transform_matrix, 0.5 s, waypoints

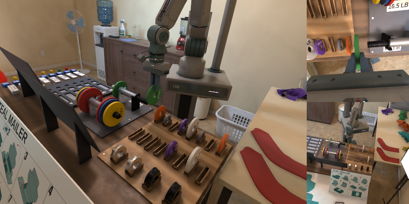R 348 -153 167, 0 1 -100, -45 -89 -1, 10. Base. Camera 1056 -20 471, -87 -16 -47, -22 97 7
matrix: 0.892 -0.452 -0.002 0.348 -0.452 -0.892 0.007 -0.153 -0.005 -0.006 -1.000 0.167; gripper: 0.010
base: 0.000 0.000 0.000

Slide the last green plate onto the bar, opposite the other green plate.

matrix: 0.893 -0.450 -0.014 0.341 -0.450 -0.893 0.003 -0.168 -0.014 0.004 -1.000 0.113; gripper: 0.000
base: 0.000 0.000 0.001
